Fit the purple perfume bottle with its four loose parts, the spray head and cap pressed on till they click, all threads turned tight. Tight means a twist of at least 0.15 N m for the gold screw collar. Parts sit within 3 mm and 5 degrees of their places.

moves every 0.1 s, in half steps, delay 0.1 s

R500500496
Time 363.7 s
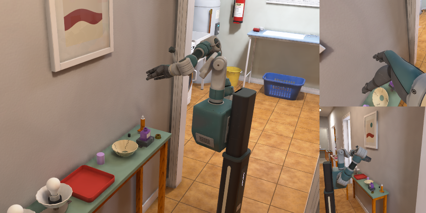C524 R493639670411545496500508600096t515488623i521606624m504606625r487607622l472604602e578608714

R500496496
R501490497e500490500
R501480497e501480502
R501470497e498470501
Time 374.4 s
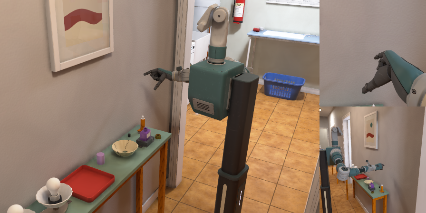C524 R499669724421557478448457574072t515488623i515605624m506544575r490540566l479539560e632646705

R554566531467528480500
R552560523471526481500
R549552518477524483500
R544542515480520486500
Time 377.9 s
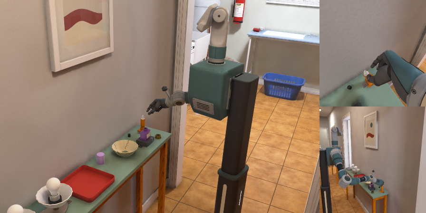C524 R495716727428567481475500597014t515525624i516565625m506543574r490540566l479540559e616672696

R481516494
R469526492
R465530492500502500500
R471526492
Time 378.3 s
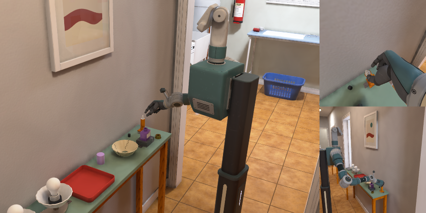C524 R490720727428567481475500597016t515525625i515568625m506543575r490540566l479540559e610677694

R482516492t501501500
R492508495
hold
R501500497
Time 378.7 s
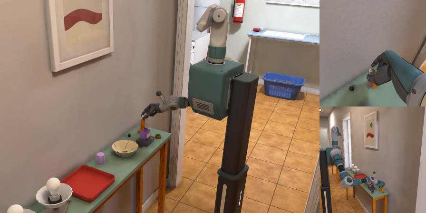C524 R487724726428567482475500597015t515525625i515568625m506543575r490540566l479540559e607679693

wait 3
Rt500506500i500495500
hold
Rt499506500i500495500
Rt500505500i501495500
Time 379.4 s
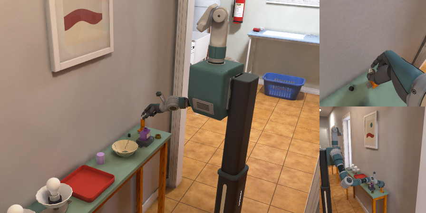C524 R487724726428567482476500597009t515530625i515565625m506543575r490540566l479540559e607679692

Rt500505500i501495500
Rt500505500i500495500
Rt500501500i500495500
Rt500505498i500496498m500500499r500500499
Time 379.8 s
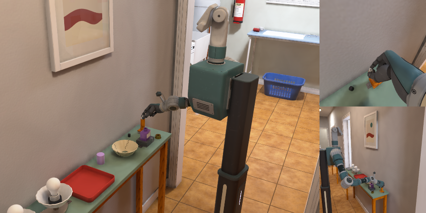C524 R487724726428567482476500597002t515534625i516560626m506543575r490540566l479540559e607679692

Rt501511496i502491496m500500497r500500497l500500498
Rt501517494i502487495
Rm500500497r500500497l501500497
R501494497t501515495m500500497r500500497
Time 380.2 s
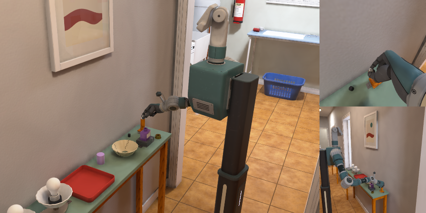C524 R487724726428567482476500597000t515536624i516559625m506544572r490540564l478540558e607679692

R501476497m500500497r500500497l501501498
R499456498t502514495m500500497r500500497l500500498
R499438498
R499430498m500500497r500500497l500500498e511470528
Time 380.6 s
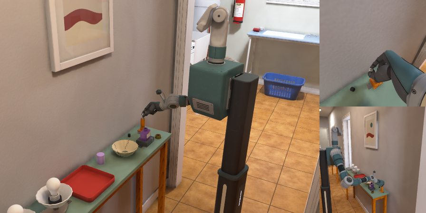C524 R487718726428567482476500597000t515536624i516559625m506544568r490540560l479540554e609676695

R500428496e509466529
R502434489501496502500m500500497r500501498l500501498e509468524
R505444462501490502500
R509456434500486500500i502486495m500500497r499501499
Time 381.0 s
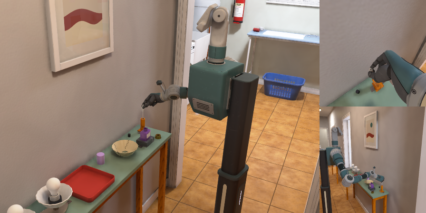C524 R487705725428567481475500597000t515536624i516559625m507544566r491540558l479540553e610671699

R512470412500482500500
R514482401500480500500m500501498r500501499l500501499
R512492401500482500500
R511498410500484500500e515502494
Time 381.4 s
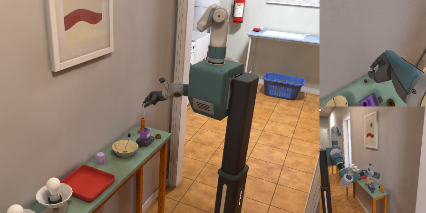C524 R489698708431567473463500593000t515536624i516559625m507544563r490541557l478541552e615669699

R509502433501486502500r499501499
R506504455501490502500
R503502473
R501500487500498500500
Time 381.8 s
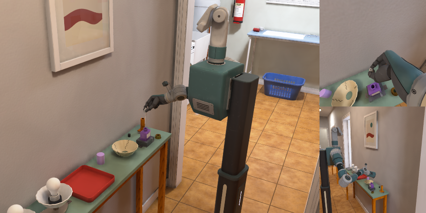C524 R491698694433567467455499589001t515536624i516559625m507545562r490542556l478542551e617670698

hold
R501500497
hold
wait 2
R503506480502500499500
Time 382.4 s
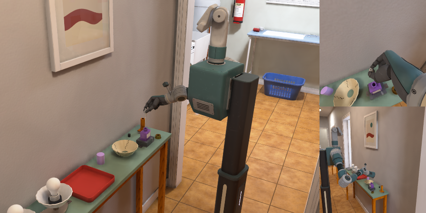C524 R491698692434567466454499589001t515536624i516559625m507545562r490542556l478542551e617671697

R504516466504500499500
R504534471504500499500
R501552485504500499500
R500562496
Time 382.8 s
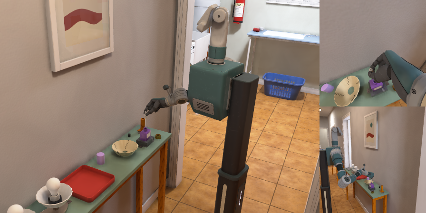C524 R492702688434568467454498589001t515536624i516559625m507545562r490542556l478542551e617674694

R501562497e503516480
R501548497e503512484
R500534496e501510487
R499528498e500510489
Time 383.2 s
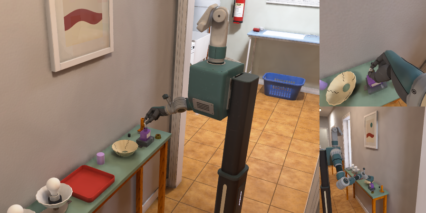C524 R492715688435568468454498589001t515536624i516559625m507545562r490542556l478542551e617678689

R501526497e501508491
R501520497e502506493
R499512498e500504496
R499506498e499502498
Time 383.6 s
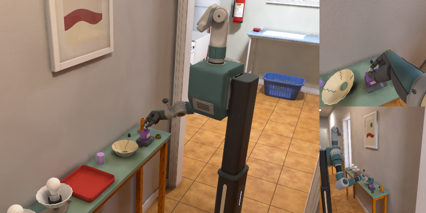C524 R492721688435568468454498589001t515536624i516559625m507545562r490542556l478542551e617681687

Re502498499
hold
hold
hold
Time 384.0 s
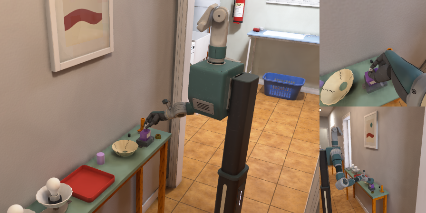C524 R492721688434568468454497589001t515536624i516559625m507545562r490542556l478542551e617680687

hold
Rt501511497i502489497m500500501r500501500
Rt500499501i501503501m499497512
Rt500482503i501519503m498503537r500499502l501499501
Rt499467502i503538501m498537557r500498506l501498503
Rt501462499i504532499m502562547r500498508l500499504
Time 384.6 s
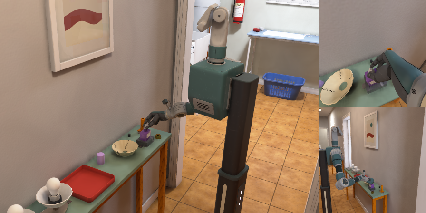C524 R492721688435568468454498589015t515526627i517571628m503543589r490542557l478541552e617681687

Rt500468496i503519498m502555523l500499506
Ri503514496m500530503r500500504l500499505
Ri503510497m500510499
Rr500500502
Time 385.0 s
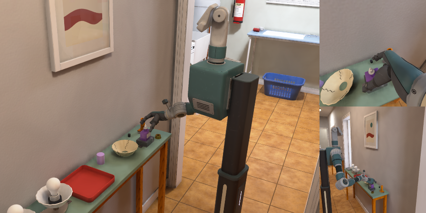C524 R492721688435568468454497589096t515489623i522602625m507604625r490540565l478539558e617681686

Rr500500501l501500501
Ri501500500
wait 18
R506494504505496492500t500508501i500492501m500496500
R514490514510490481500t500513501i500486501m500490500
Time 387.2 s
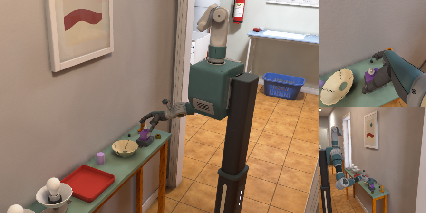C524 R492721688435569468453498588096t515488623i524605624m506606625r490540566l479539559e617681686

R521496522514488475500t500515501i500485501m500487500
R526508522517486472500t500513500i500487500m500487500
R525516521517486472500t500513500i500488500m500488500
R525518521517486472500t500506500i500495500m500488500
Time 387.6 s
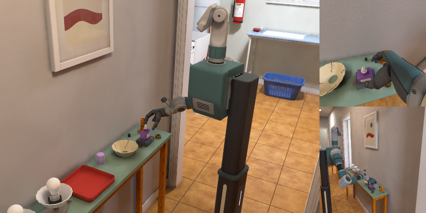C524 R498722693452583471445498584067t515506624i524586625m506591625r490540566l479539559e616673696

R525520521520486473500t500506500i500495500m500495500
R523522521520486473500m500495500
R522524519520486473500t500503500m500499500r500500499
R522526517522486474500t500501500m500498500r500499500e483486517
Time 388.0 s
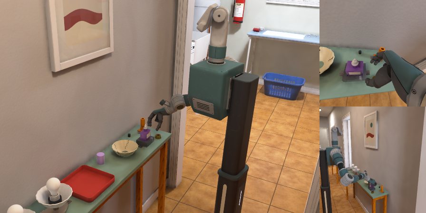C524 R503727698472594479437499577052t515513624i524580625m506582625r490540566l479539559e614668701

R519528516523486476500t500503500i500498500r500500499
R519528516521486477500t500500501i500501500m500499500r500500501
R515528511519488478500t500499500i500501500r500501500
R508526505517490483500t500499500
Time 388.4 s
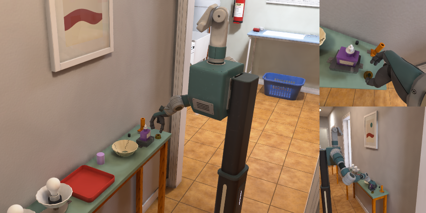C524 R509734703491599493429499570050t515515625i524579625m506580625r490540566l479539559e610666703

R504518500513494489500
R504510499507496495500
R501504497503498497500
Rr500499500
